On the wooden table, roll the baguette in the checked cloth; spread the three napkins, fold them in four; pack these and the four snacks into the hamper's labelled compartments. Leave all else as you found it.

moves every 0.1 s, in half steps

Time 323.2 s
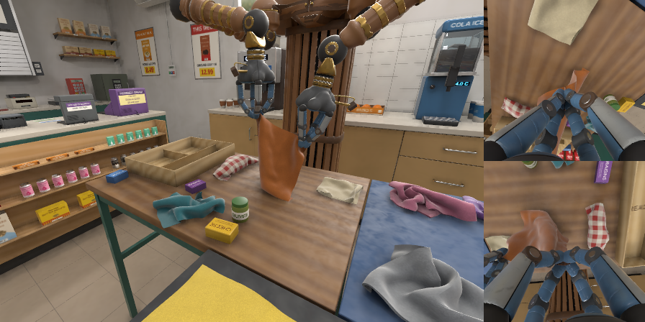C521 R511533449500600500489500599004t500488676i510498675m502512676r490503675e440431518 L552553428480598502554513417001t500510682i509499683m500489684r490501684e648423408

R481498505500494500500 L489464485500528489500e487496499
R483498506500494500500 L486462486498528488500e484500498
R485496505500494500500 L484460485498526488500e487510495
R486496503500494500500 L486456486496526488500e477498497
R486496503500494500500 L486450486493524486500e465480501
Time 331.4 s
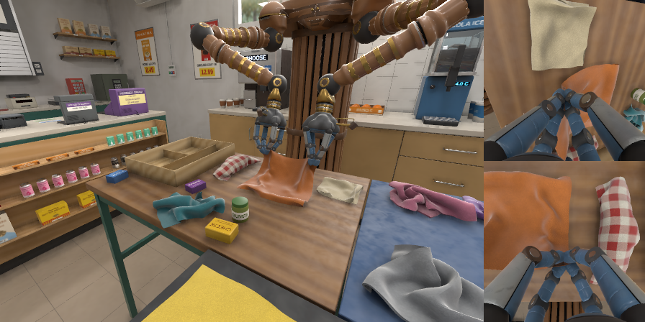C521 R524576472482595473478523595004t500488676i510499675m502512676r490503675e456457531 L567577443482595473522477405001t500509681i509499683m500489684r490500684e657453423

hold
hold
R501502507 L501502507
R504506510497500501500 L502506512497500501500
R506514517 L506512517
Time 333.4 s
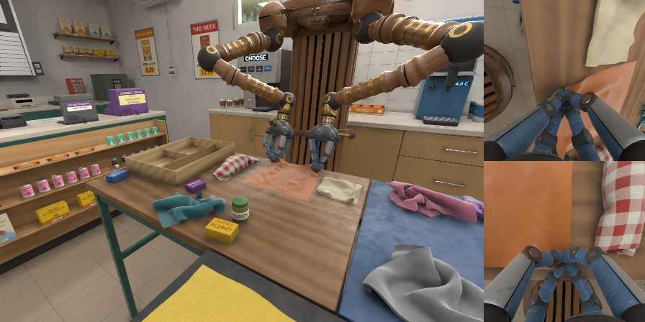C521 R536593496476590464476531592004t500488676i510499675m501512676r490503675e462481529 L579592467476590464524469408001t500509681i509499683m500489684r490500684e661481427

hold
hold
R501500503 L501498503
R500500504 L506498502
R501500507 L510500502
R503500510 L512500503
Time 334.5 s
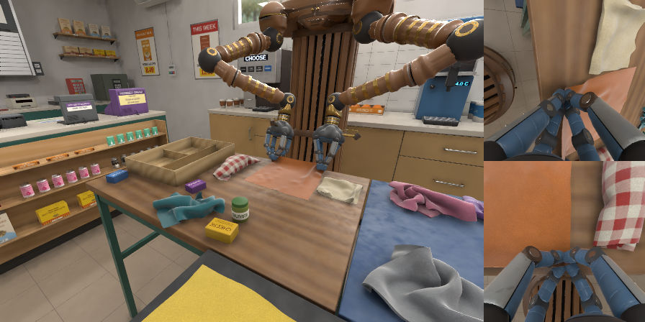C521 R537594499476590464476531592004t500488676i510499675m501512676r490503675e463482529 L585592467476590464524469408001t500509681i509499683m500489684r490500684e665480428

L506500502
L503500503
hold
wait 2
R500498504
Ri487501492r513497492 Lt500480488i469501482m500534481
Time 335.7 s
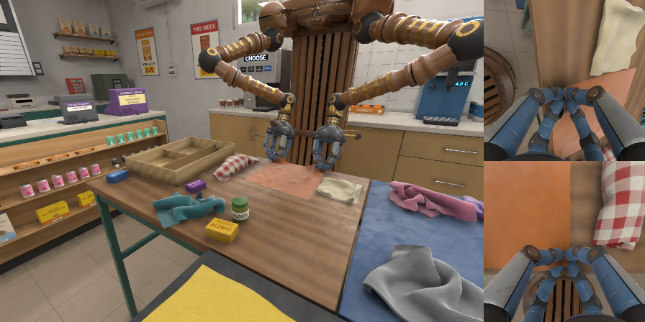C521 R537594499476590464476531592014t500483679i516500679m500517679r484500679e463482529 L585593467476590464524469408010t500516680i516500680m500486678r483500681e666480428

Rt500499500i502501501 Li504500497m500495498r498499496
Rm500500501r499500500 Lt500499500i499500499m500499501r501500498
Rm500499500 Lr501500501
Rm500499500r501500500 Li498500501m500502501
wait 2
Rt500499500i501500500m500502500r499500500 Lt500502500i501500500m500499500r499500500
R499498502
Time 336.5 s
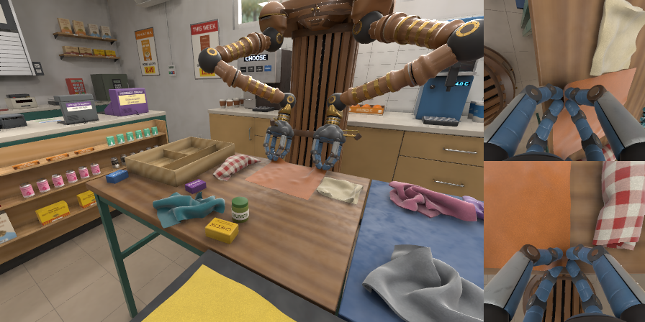C521 R537594499476590464476531592016t500482679i518500679m500518679r483500679e463482529 L585593467476590464524469408013t500516679i516500678m500484679r484500678e666480428

R501496503t500497500i503500500m500504500r496500500 Lt500504500i504500500m500496500r496500500
Rr497500500 L500498504t500504500
R500496504t500497500i504500500m500503500r496500500 Lt500504500i504500500m500496500r496500500
Rt500497500m500503500r497500500 L502500505t500504500i504500500m500496500r496500500
R502498505t500497500i504500500m500503500r496500500 L502500505t500504500i504500500m500496500r496500500
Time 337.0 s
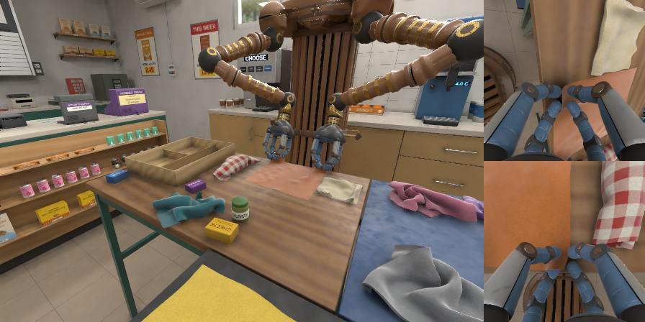C521 R537593500476590464476531592025t500478679i522500679m500522679r478500679e463482528 L586593468476590464524469408024t500522679i521500678m500479678r479500678e666480428

R501498507t500496500i504500500m500504500r496500500 L501498507t500504500i505500501m500495501r495500501
R503498508501500498500i504500500 L501498507t500503500
R503498508t500496500i505500500m500505500r496500500 L503498508501500498500t500504500i505500500m500495500r495500500
R505498509t500497500r496500500 L503498510
R507498509503500499500t500495500i505500500m500505500r495500500 L503498510503500499500t500505500i505500500m500495500r495500500
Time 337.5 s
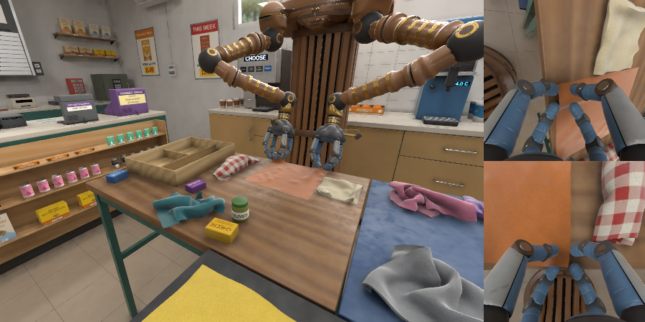C521 R539593501476590465477530592036t500472679i528500679m500528679r472500678e463482529 L586593469477591465523470408036t500528679i528500678m500472679r473500678e666481428

R507498509 L504498510t500503500
R505498509t500495500i505500500m500505500r495500500 L504498510t500505500i505500500m500495500r495500500
R505500509501500498500 L504498512501500498500
R506500507503500497500t500495500i505500500m500506500r494500500 L503498510503500497500t500505500i506500500m500494500r494500500
R506498507m500504500r496500500 L501498509i504500500m500496500r496500500
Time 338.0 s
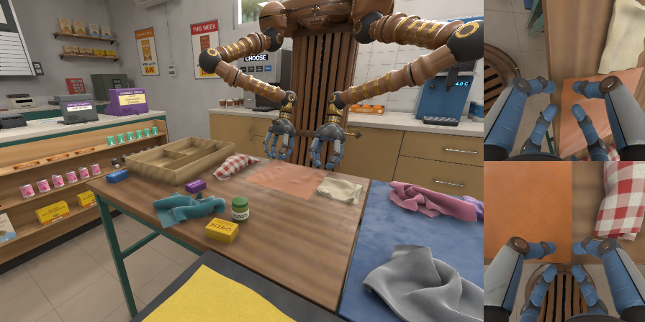C521 R540593503478592467477528593049t500465679i534500679m500534679r466500678e463483528 L587593472478592467523472407049t500534679i534500679m500466679r466500679e666481428

R506498507503500497500t500495500i505500500m500506500r494500500 L501498509503500499500t500505500i506500500m500494500r494500500
R507500505503500497500m500504500r496500500 L501498509503500497500i503500500m500497500r496500500
R505500504503500497500t500495500i506500500m500505500r495500500 L501500507503500497500t500506500i505500500m500495500r494500500
R507500505505500498500i504500500 L499500508505500498500t500504500r496500500
R507500505505500498500t500495500i506500500m500505500r495500500 L499500508505500498500t500505500i506500500m500494500r495500500
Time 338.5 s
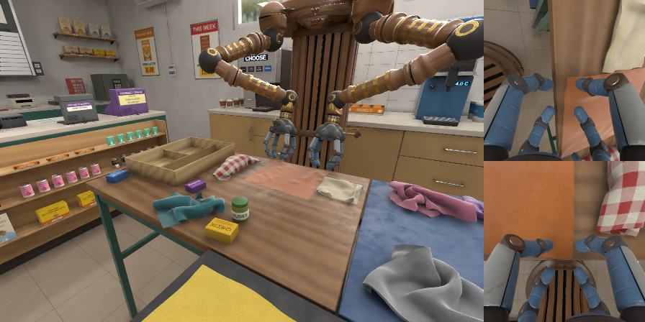C521 R542593504480593470478525594062t500459679i541500679m500541679r459500678e463483528 L588593473480593470522475406062t500541679i541500679m500459679r459500679e666480428

R507500503503500497500i504500500 L501500509503500497500m500496500
R507500503503500497500t500495500i505500500m500506500r494500500 L501500509503500497500t500505500i506500500m500494500r495500500
R507500503503500497500m500504500r496500500 L499500508503500497500i504500500m500496500
R507500503503500497500t500495500i505500500m500505500r495500500 L498500506503500497500t500505500i505500500m500495500r495500500
R506500502 L500500506503500497500
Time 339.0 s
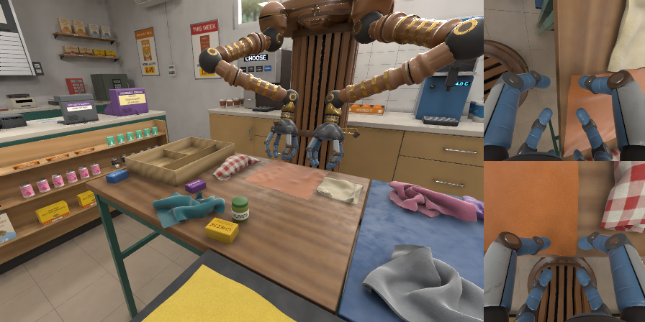C521 R545593504482595474478523595076t500452679i548500679m500548679r452500678e463483528 L588593475482595473522477405076t500548679i548500679m500452679r452500679e664480427

R504500501503500499500m500503500 Lm500497500r497500500
L499498504
Rr499500500
hold
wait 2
R497498503 L496500505 B499501500
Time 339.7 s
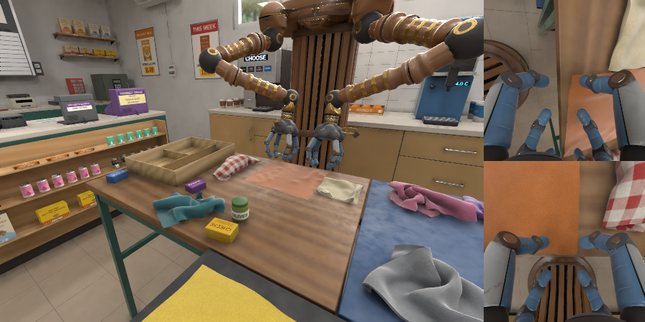C521 R545593504483595474478522595080t500451679i549500679m500550679r450500679e464482528 L588593475483595474522478405080t500549679i549500679m500450679r450500679e664479427

R490498504 L491500505 B498504500
R487500506 L487498506 B497506500
R485500505 L483498504 B497508500
R481498505 L481498505 B496510500
R476498506 L476498506 B495512500
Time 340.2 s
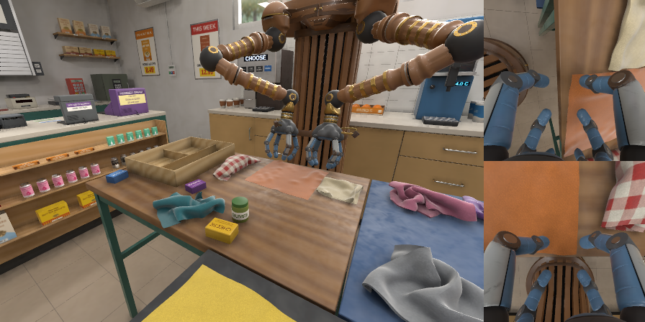C521 R545593504483595474479522595080t500451679i549500679m500550679r450500679e464480530 L587593475483595474522478405080t500549679i549500679m500450679r450500679e663481426

R474500507 L474500507 B495513500
R473500508 L473500508 B494513500
R471498508 L472498506 B494513499
R471498508 L471498508 B494513499
R471500508 L473498508 B494513500
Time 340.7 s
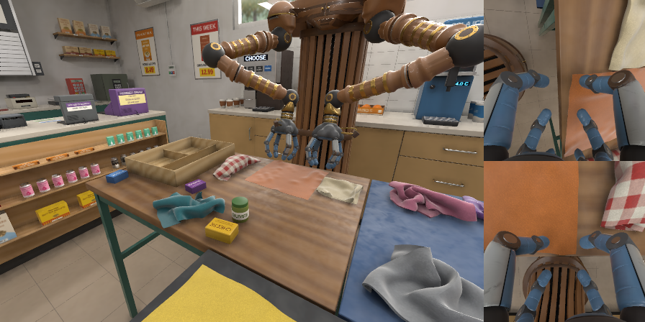C521 R545593504483595474479522595080t500451679i549500679m500550679r450500679e467476533 L587593476483595474522478405080t500549679i549500679m500450679r450500679e664484425

R474500507 L474500507 B495513500
R476498506 L476500506e473500498 B496512500
R479498504 L481498505 B496510500
R485500505e487496516 L483498504 B496507500
R490500504 L488498504 B497505500
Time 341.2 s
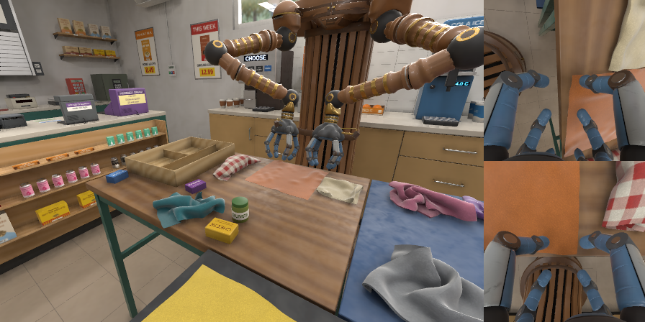C521 R545593504483595475479522595080t500451679i549500679m500550679r450500679e469474537 L588593475483595474522478405080t500549679i549500679m500450679r450500679e664485424

R491498505 L492498503 B499503500
hold
R499500502 L499500502
hold
hold
hold
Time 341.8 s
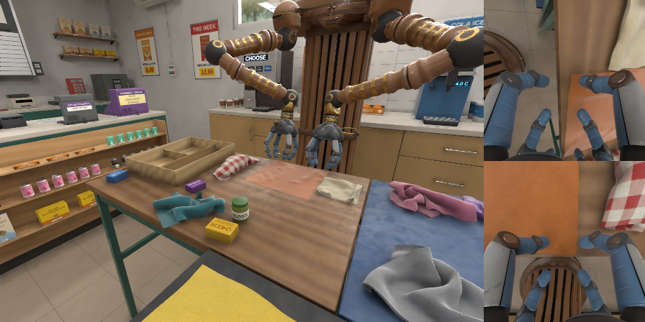C521 R545593504483595474479522595080t500451679i549500679m500550679r450500679e469473538 L587593475483595474522478405080t500549679i549500679m500450679r450500679e664486424

R501498503 L501498503
Re497500501 Le501502498
R500498500e496502500 L500498500e501506496
Re494504500 Le500508494
Re494506500 Le500510494
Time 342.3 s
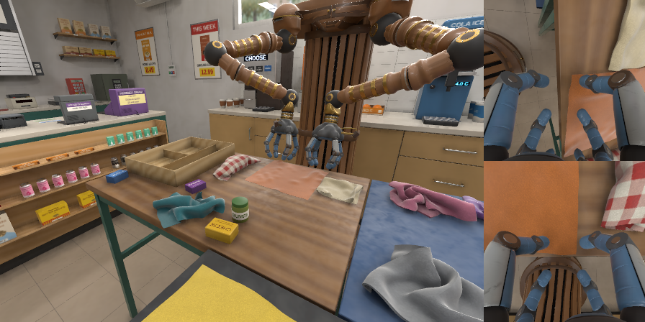C521 R545593504483595475479522595080t500451679i549500679m500550679r450500679e469474538 L587593475483595474522478405080t500549679i549500679m500450679r450500679e664487423

Re496506500 Le500512494
Re496506500 Le502512494
Re496506500 Le501510496
R501500503e497504501 L501500503e499508497
hold
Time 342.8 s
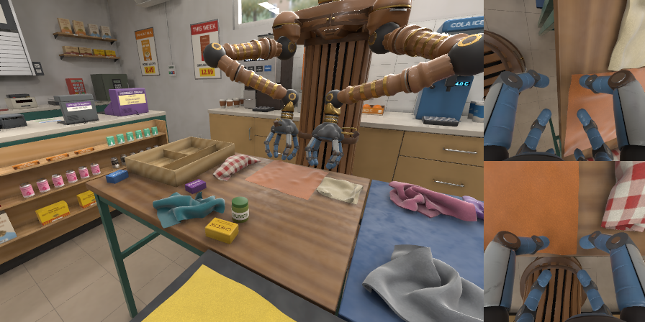C521 R545593504483595474479522595080t500451679i549500679m500550679r450500679e467476538 L587593475483595474522478405080t500549679i549500679m500450679r450500679e664490422

hold
hold
hold
hold
R501500503498504499500
R502500501499508497500
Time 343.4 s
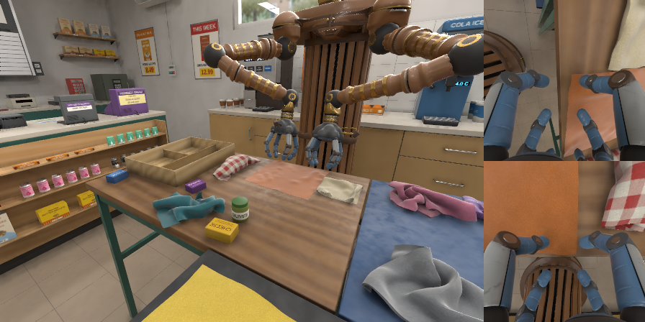C521 R545593504483595474480522595080t500451679i549500679m500550679r450500679e467477538 L587593475483595474522478405080t500549679i549500679m500450679r450500679e664490422

R500500500497514497500 L500500500
R500500500496522494500 L498500499
R503500499495528491500 L496500499
R503500499495530491500
R503500499494530493500 L498500499
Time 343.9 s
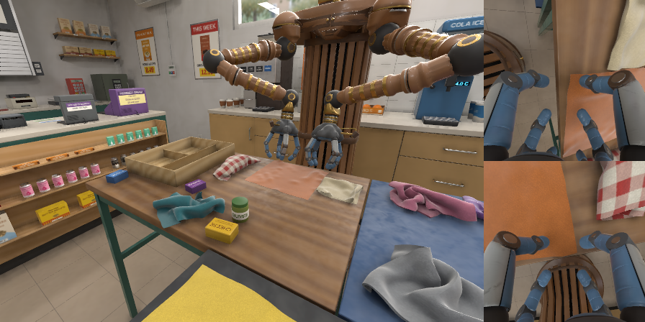C521 R545593503483595475503526597080t500451679i549500679m500550679r450500679e465483543 L587593475483595474521478405080t500549679i549500679m500450679r450500679e664490421

R503500499492532493500 L499500497
R503500499493532491500 L499500497
R503500499495532491500 L498500499
R503500499495532491500 L498500499
R503500499493530491500 L498500499
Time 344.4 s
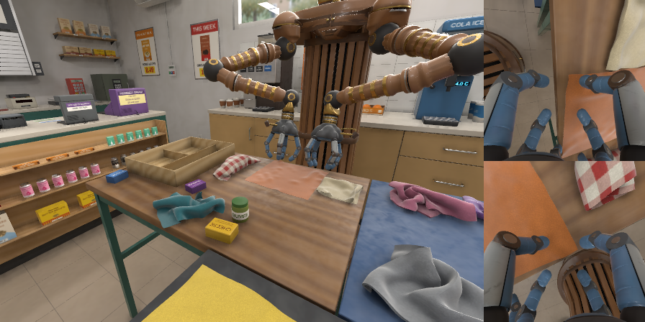C521 R545594503483595475534530589080t500451679i549500679m500550679r450500679e464493551 L586594474483595474521478405080t500549679i549500679m500450679r450500679e664490421

R503500499492530493500 L496500499
R504500500494532493500 L496500499
R503500497495532491500 L499500497
R503500499495532491500 L499500497
R503500499494532493500 L498500499
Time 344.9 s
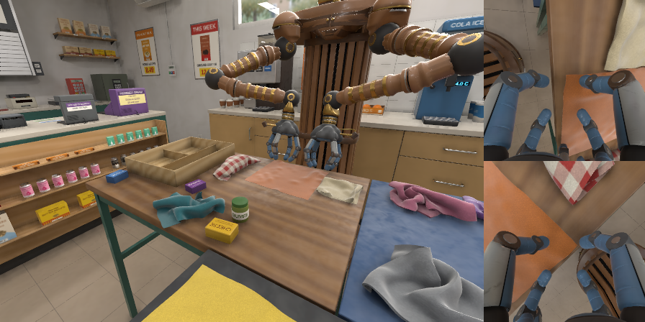C521 R546594502483595475562530572080t500451679i549500679m500550679r450500679e464503558 L585594473483595474522478405080t500549679i549500679m500450679r450500679e664490421

R503500499492532493500 L498500499
R503502499493530491500e504542532 L498500499
R503502499495530491500 L498500499
R503500499495532491500 L498500499
R503498499494532493500 L496498499
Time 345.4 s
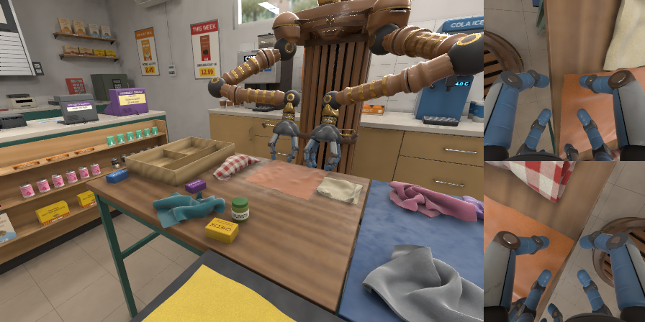C521 R546594501483595475583527548080t500451679i549500679m500550679r450500679e466514565 L584594472483595474522478405080t500549679i549500679m500450679r450500679e663490421

R503500499492532493500 L498500499
R503500499492530493500 L499500497
R503500499494528493500
R501500498496524494500 L498500499
R503500499498516495500 L498500499
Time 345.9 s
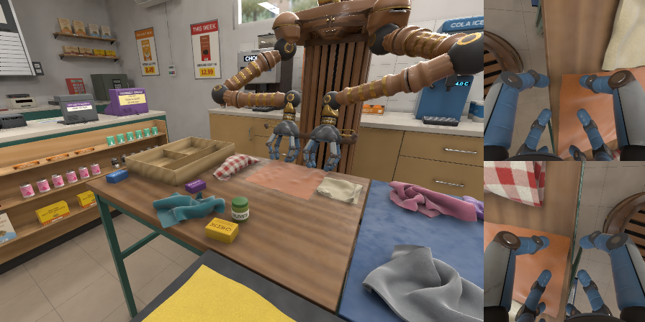C521 R547594500483595474595523521080t500451679i549500679m500550679r450500679e470523571 L584594472483595474521478405080t500549679i549500679m500450679r450500679e663490421

R502500501499510497500
hold
hold
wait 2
R504500501
L502500501
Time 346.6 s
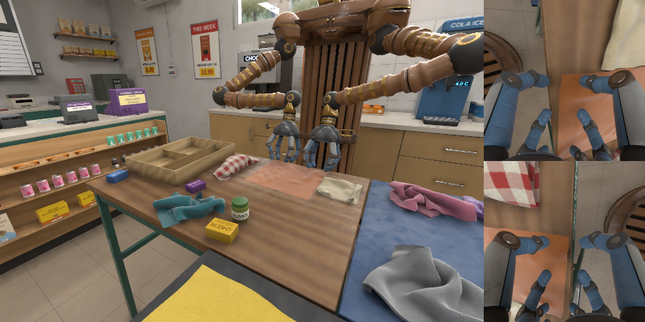C521 R547595500483595475596522517080t500451679i549500679m500550679r450500679e471525572 L583594471483595474522478405080t500549679i549500679m500450679r450500679e663490421

hold
hold
hold
R502502501 L502500501
R502504501 L502504501
R501508503 L501508503
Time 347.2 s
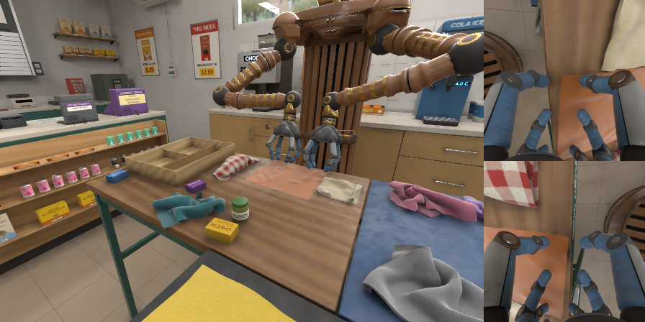C521 R547595500483595475596522517080t500451679i549500679m500550679r450500679e471525572 L584595471483595474522478405080t500549679i549500679m500450679r450500679e664490421

R499512502 L501512503
R500514500 L501514503
R502512501 L501512503
R501508503 L501510503
R501506503 L501506503
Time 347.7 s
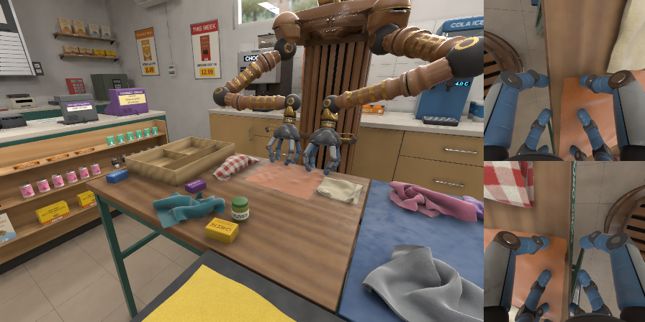C521 R547598500483595474596522517080t500451679i549500679m500550679r450500678e471526572 L584598471483595474522478405080t500549679i550500679m500450679r450500678e663492422

hold
R499504502500500500500r500501501
hold
Lr500499501
hold
Rr500502501 L501502503
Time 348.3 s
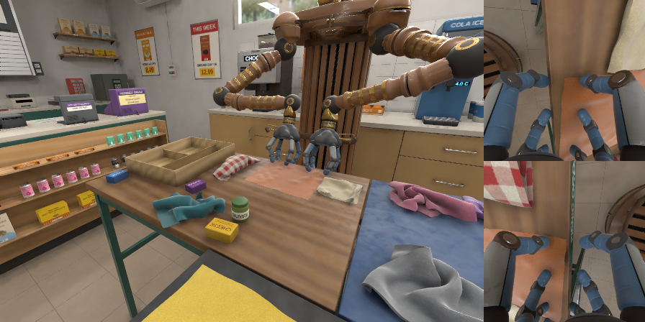C521 R547599500483595473596522517079t500451679i549500679m500550679r450499678e471526573 L584598471482595474522478405080t500549679i550500679m500450679r450501678e664492422

R500504504t500499501 L502502505
R501504507 L503504510
R502504512 L505504515
R503504514 L508502518r501496501
R504504517r503503500 L509502521
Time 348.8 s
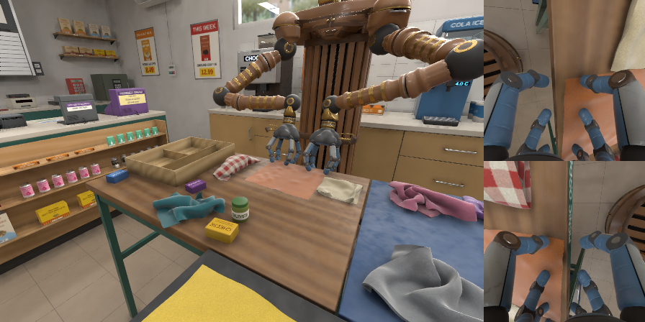C521 R547598501483595473596522517081t500450679i549500679m500550679r447499680e471526574 L584599473482595473522478405080t500550679i550500679m500450679r449503679e663494422

R504504517t500501499r505503500 L509502521r503495500
R504504517 L508502523r504494500
R504504517r506504499 L508504523
R502504516r508504499 L508504523r504494499
R503504514r509504498 L509504521r505494499
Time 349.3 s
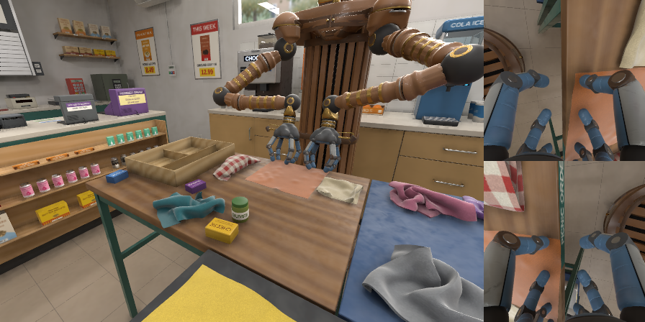C521 R548598505483595473596522516080t500450679i549500679m500550679r446499680e470526576 L586598479482595473522478405080t500550679i550500679m500450679r448502680e662497423

R503504514r509504498 L506504517
R502504512r509504498 L506504513r505494499
Rr508504498
R501504507r508504498 Lr505494499
hold
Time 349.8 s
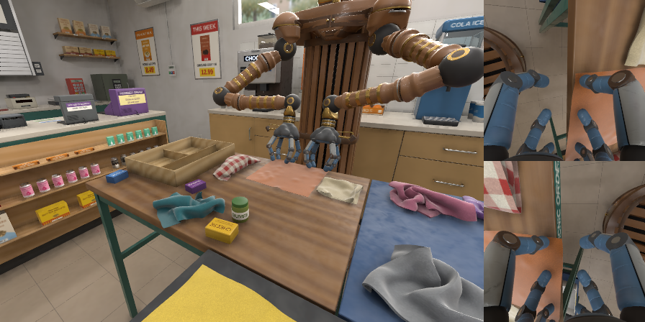C521 R549599506483595473596522516080t500450679i549500679m500550679r450500679e470526576 L587598481482595473522478405080t500550679i550500679m500450679r449500679e661498423

Rr508503499
Lr505495499
R501502503 L503502503
R501500503 L503500503
R501496503r505502499 L502496501r505496499
R500492500 L499490497
